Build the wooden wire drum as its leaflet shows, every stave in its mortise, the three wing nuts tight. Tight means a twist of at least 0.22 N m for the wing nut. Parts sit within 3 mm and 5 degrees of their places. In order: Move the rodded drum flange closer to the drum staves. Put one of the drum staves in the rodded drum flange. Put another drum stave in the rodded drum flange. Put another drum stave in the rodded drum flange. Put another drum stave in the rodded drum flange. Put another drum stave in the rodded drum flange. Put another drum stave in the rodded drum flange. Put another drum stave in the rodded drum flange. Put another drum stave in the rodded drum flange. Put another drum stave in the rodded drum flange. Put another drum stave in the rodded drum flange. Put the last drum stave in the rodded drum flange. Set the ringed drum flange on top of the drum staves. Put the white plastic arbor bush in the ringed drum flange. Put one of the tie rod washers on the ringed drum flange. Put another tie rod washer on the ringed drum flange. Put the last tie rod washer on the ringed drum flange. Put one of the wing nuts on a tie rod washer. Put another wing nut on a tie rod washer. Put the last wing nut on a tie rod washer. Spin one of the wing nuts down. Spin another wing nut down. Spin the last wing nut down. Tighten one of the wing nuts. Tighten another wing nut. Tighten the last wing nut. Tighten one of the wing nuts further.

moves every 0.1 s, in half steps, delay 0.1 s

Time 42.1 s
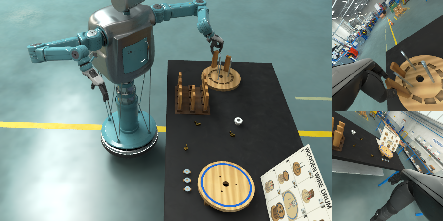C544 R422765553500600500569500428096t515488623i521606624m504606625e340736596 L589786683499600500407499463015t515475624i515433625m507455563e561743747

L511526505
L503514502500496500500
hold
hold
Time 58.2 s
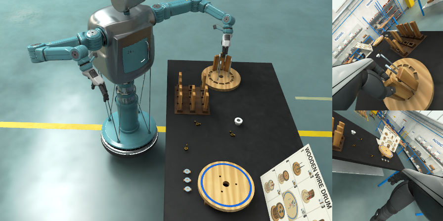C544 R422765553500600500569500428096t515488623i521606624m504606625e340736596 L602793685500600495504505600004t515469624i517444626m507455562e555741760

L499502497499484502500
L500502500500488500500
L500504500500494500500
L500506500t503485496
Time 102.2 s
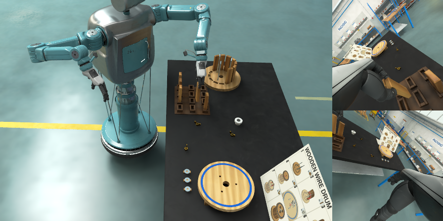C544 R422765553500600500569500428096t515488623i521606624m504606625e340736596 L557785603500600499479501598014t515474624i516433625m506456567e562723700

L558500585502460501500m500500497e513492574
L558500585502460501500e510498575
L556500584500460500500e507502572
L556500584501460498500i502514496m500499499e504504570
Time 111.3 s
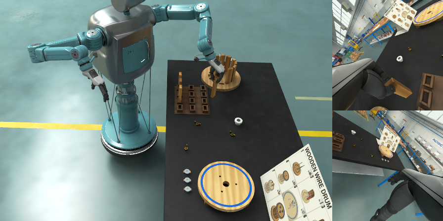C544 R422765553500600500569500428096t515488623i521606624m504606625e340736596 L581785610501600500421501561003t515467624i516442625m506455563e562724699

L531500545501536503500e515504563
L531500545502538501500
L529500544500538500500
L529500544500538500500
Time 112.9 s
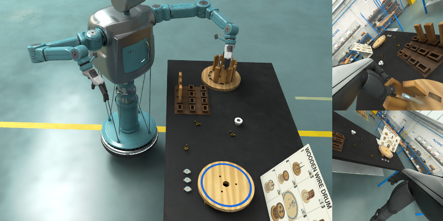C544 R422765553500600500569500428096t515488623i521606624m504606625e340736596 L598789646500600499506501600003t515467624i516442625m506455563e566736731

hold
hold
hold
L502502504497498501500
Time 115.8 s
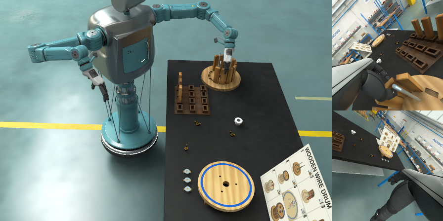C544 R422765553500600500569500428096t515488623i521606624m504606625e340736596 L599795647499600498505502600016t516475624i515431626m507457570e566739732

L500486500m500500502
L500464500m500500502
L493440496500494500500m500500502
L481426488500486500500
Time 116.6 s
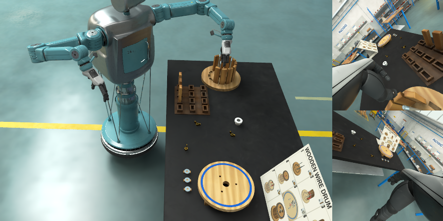C544 R422765553500600500569500428096t515488623i521606624m504606625e340736596 L593779643500600498490502599016t515476625i515431625m507457574e565732734

L439498462501460503500
L438504464499460502500
L438508464500460500500
L439508462500460500500
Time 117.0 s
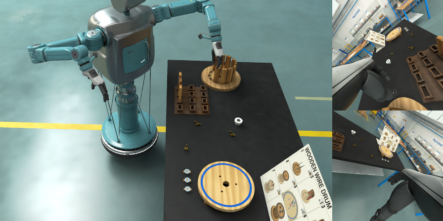C544 R422765553500600500569500428096t515488623i521606624m504606625e340736596 L578778635500600499459501591016t515476625i515431625m507457574e565726729

L439508462499460502500
L439508462499460502500e498476435
L439508462500458500500
L439508462500458500500
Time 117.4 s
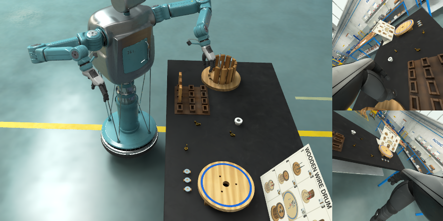C544 R422765553500600500569500428096t515488623i521606624m504606625e340736596 L565780627500600499435501576016t515476625i515431625m507457574e564722715

L439510462502460501500
L439510462502460501500
L439510462500460500500e471484407
L439508462500460500500
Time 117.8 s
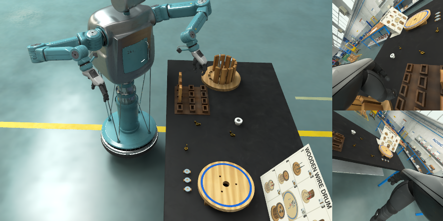C544 R422765553500600500569500428096t515488623i521606624m504606625e340736596 L553782619500600500415500553016t515476625i515431625m507457574e560719696

L439508462500460500500
L439512462500460500500
L440514463500460500500
L439516465502460501500
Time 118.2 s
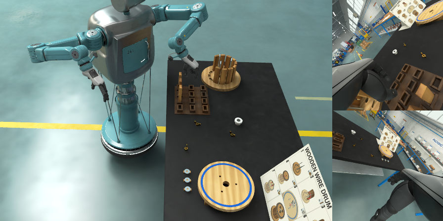C544 R422765553500600500569500428096t515488623i521606624m504606625e340736596 L542784612501600500405501530016t515476625i515431625m507457574e554719682

L446524466500464500500
L456538473500472500500e456524445
L473546483500482500500e469524462
L490548494
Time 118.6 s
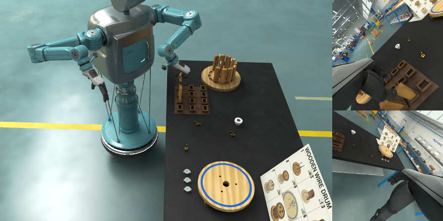C544 R422765553500600500569500428096t515488623i521606624m504606625e340736596 L530789605500600500400500505016t515476625i515431625m507457574e543724666

L498536499
L500518500
hold
hold
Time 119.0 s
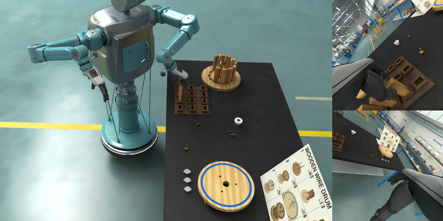C544 R422765553500600500569500428096t515488623i521606624m504606625e340736596 L529796605500600500400500502016t515476625i515431625m507457574e541728664

Lt500497500i500502500
Lt500495500i500504500
Lt500495500
Lt499495500i500504500
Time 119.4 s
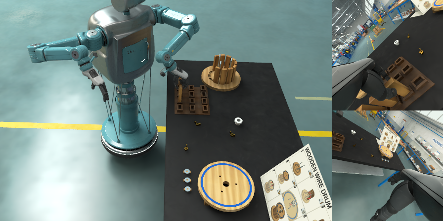C544 R422765553500600500569500428096t515488623i521606624m504606625e340736596 L529796605500600500400500502011t516471625i515434625m507457574e541728664

Lt499496500i500504500
Lt500495500i501504500
Lt500495500i500504500
Lt500495500i500504500
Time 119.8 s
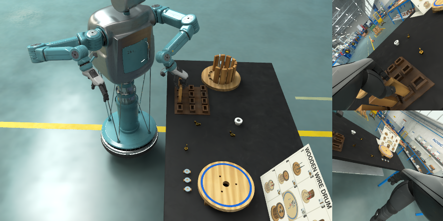C544 R422765553500600500569500428096t515488623i521606624m504606625e340736596 L529796605500600500400500502004t515466625i516438625m507456574e541728664

L500498500t500498499i500502499
L500478500t501493497i501507497m500500499
L503456502t501488495i502512495m500500497
L524446517500496500500t501486495i502513496
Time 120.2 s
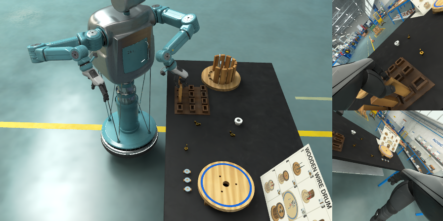C544 R422765553500600500569500428096t515488623i521606624m504606625e340736596 L529792605500600500400500502002t515465624i516440625m507456573e541725665

L550452533500490500500m500500497
L575472549500486500500m500500497e544478555
L589490557500484500500t502487496m500500497e549484565
L594498561500482500500m500500497
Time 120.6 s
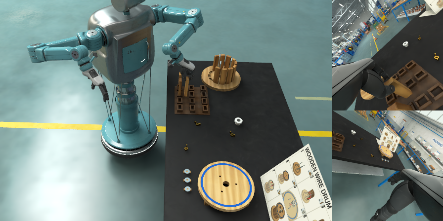C544 R422765553500600500569500428096t515488623i521606624m504606625e340736596 L543785614500600500400500493001t515465624i516440625m507456569e550721675

L593500562500482500500
L593500562502482501500m500500497
L593500562502482501500e534500566
L594500561500484500500m500500497e528500565
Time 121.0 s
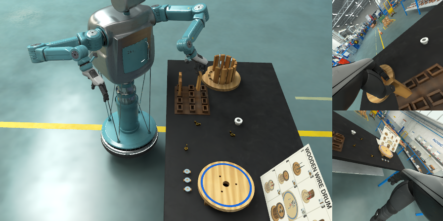C544 R422765553500600500569500428096t515488623i521606624m504606625e340736596 L563785627499600500402499480001t515465624i516440625m507456566e558721690

L589500562501484498500e526502565
L566500576501482498500e521500569
L540500588500480500500m500499499
L510500593500480500500
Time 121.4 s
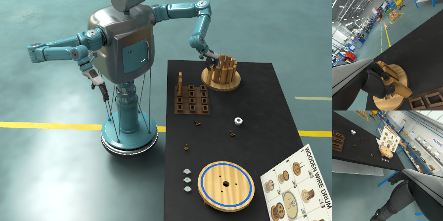C544 R422765553500600500569500428096t515488623i521606624m504606625e340736596 L577785642500600500405500468002t515465624i516440625m507456563e563722705

L495500591501482498500
L509504569501486498500
L529510544500488500500
L529522522
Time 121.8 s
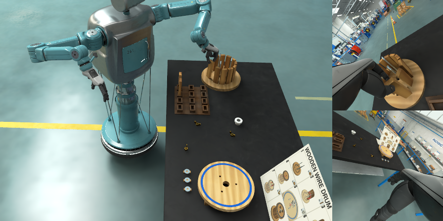C544 R422765553500600500569500428096t515488623i521606624m504606625e340736596 L579786657500600499409500458002t515465624i516440625m507455563e565723717

L518528509502496501500
L506520501
hold
hold
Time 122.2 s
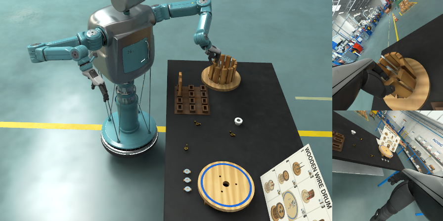C544 R422765553500600500569500428096t515488623i521606624m504606625e340736596 L582790658500600500410500456002t515465624i516440625m507455563e565725718

hold
L500504500503498495500
L502508501504496490500
L502508501
L500508500501498498500
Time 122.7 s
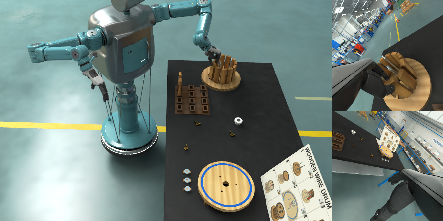C544 R422765553500600500569500428096t515488623i521606624m504606625e340736596 L582791658504600502411504455002t515465624i516440625m507455563e565726716

L500508500
L500508500e500494493
L500506500e498494496
L500506500
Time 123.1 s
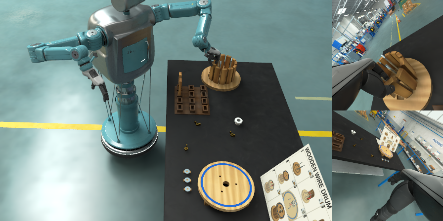C544 R422765553500600500569500428096t515488623i521606624m504606625e340736596 L582793658504600502411505454002t515465624i516440625m507455563e565726715

L500512500
L499516502
L500510500
hold
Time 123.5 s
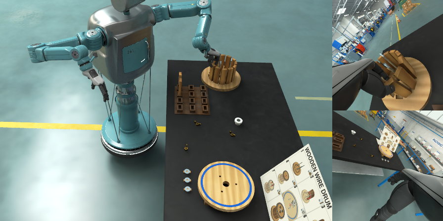C544 R422765553500600500569500428096t515488623i521606624m504606625e340736596 L582795659504600502411504454002t515465624i516440625m507455563e566727715

L500500500
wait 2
Lt501494498i501506498
Lt500501500i500501500
Li500499500
Lt500501500i500498500
Lt500501500i500498500
Lt500503500i500497500
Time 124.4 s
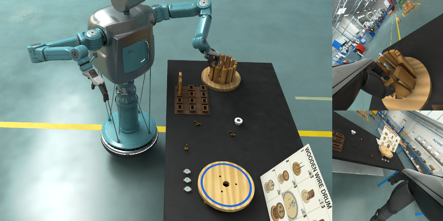C544 R422765553500600500569500428096t515488623i521606624m504606625e340736596 L582795658504600502411504454005t515467624i516437625m507455563e566727715

Lt500508500i500494500m500502503
Lm500502505
Lm499500506
Lm499500506
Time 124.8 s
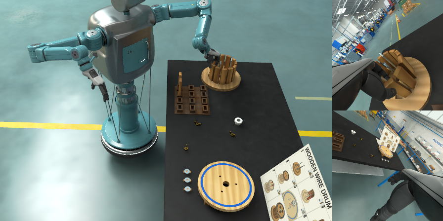C544 R422765553500600500569500428096t515488623i521606624m504606625e340736596 L582795658504600502411504454014t515474624i516432625m507457567e566727715

L500488500m500500503
L500466500m500500502
L485454493500504500500m500500502
L455458482502512501500
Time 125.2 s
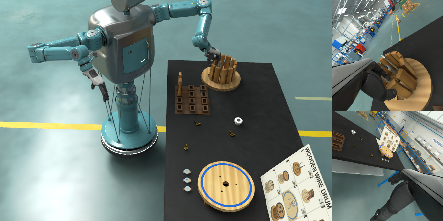C544 R422765553500600500569500428096t515488623i521606624m504606625e340736596 L581790658504600502411504455015t515475624i516431625m506457572e565724715

L428468467501520503500m500500502
L412482460499524502500m500500502e491478461
L404494457499526502500e488480448
L400498457501526503500e479468435
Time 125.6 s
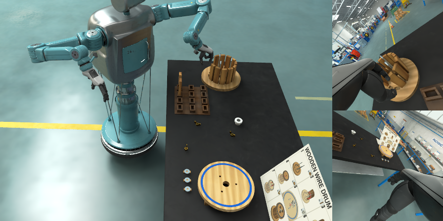C544 R422765553500600500569500428096t515488623i521606624m504606625e340736596 L564785650504600501405504470015t515475624i516431625m506457574e563720708

L400500457500528504500e476468436
L400500457500528504500e474476435
L400504457500526504500
L402510456500526504500
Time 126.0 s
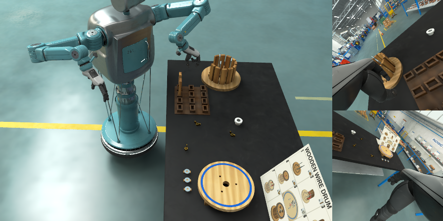C544 R422765553500600500569500428096t515488623i521606624m504606625e340736596 L545785643502600501401502487015t515475624i516431625m506457574e559716697

L419520464498522503500
L444534477499516502500
L470544488499510502500
L487546494
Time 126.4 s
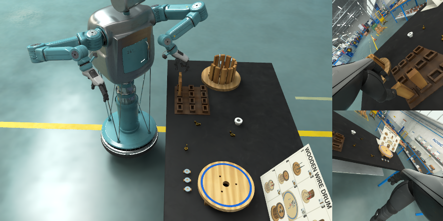C544 R422765553500600500569500428096t515488623i521606624m504606625e340736596 L530791636501600500400501501015t515475624i516431625m506457574e554718684

L497534498
L500516500
hold
hold
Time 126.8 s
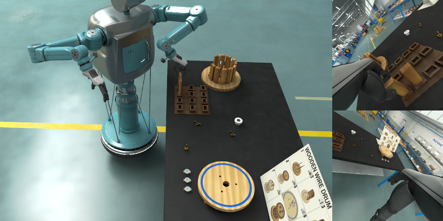C544 R422765553500600500569500428096t515488623i521606624m504606625e340736596 L529796636500600500400500502015t515475624i516431625m506457574e554722681

Lt500498500i499502500
Lt500496500i499504500
Li500504500
Lt500497500i500505500
Lt500497500i500505500
Lt500497500i500505500
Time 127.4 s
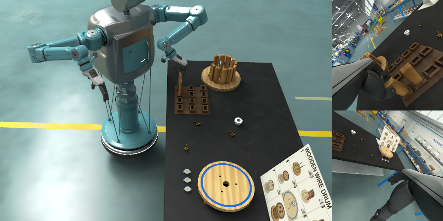C544 R422765553500600500569500428096t515488623i521606624m504606625e340736596 L529796636500600500400500502009t515471624i515436625m506457574e554722681

Lt500497500i501505500
Lt500497500i501505500
Lt500499500i500502500
Lt501496499i501505498m500500499
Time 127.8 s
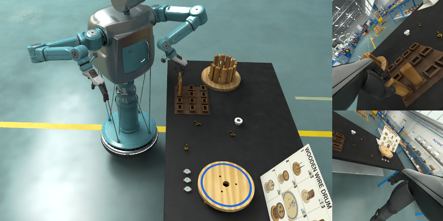C544 R422765553500600500569500428096t515488623i521606624m504606625e340736596 L529796636500600500400500502004t515468624i516441626m506457574e554722681

Lt501490497i501510496m500500497
Lt501486496i502514495
L500496500i502512496m500500497
L500478500t501486496i502513496m500500497e498482503
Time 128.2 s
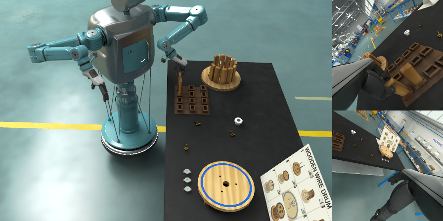C544 R422765553500600500569500428096t515488623i521606624m504606625e340736596 L529796636500600500400500502002t515467624i516442625m506457572e554722681

L503458502i502513495m500500497e498466515
L520448517m500500497e509464539
L541452537
L562468555500502500500m500500497
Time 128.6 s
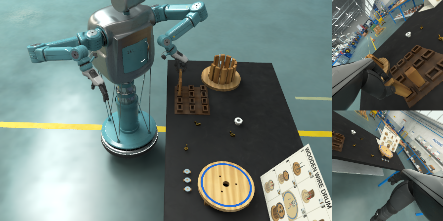C544 R422765552500600500569500428096t515488623i521606624m504606625e340736596 L532788638500600500400500502002t515467624i516442625m507457568e556715689

L576490568
L581500571502502501500m500500497
L581500571503502499500e523512618
L581498571501502498500e515516624
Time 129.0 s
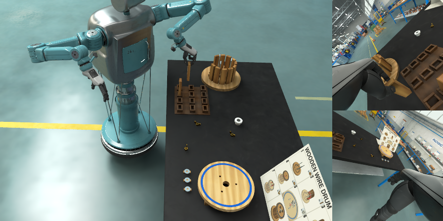C544 R422765553500600500569500428096t515488623i521606624m504606625e340736596 L545785650499600500400499504002t515467624i516442625m507456565e562717707

L581500571500502500500m500499498e505526625
L584500566500502500500e496532620
L588502555501504498500e490534604
L589506531e491528572
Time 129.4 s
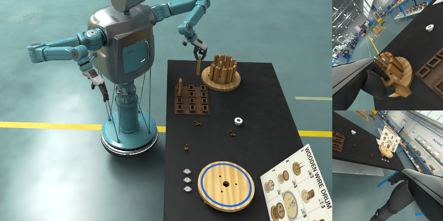C544 R422765553500600500569500428096t515488623i521606624m504606625e340736596 L565785666499600500400499506003t515467624i516442625m507455563e563723738

L583512511e496522537
L556520501e500514512
L526526500498500499500e501508503
L506520499e501504498
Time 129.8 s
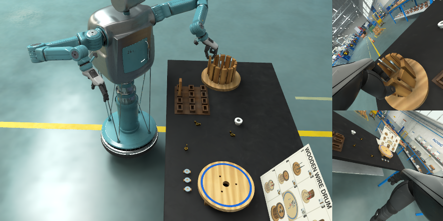C544 R422765553500600500569500428096t515488623i521606624m504606625e340736596 L579789669500600501400500507003t515467624i516442625m507455563e562727742

hold
hold
hold
hold
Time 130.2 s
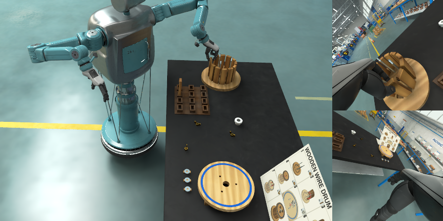C544 R422765553500600500569500428096t515488623i521606624m504606625e340736596 L579790668500600500400500507003t515467624i516442625m507455563e562727742

L504502500500498500500
L509506501500496500500
L508508503
L503508502
L500508500
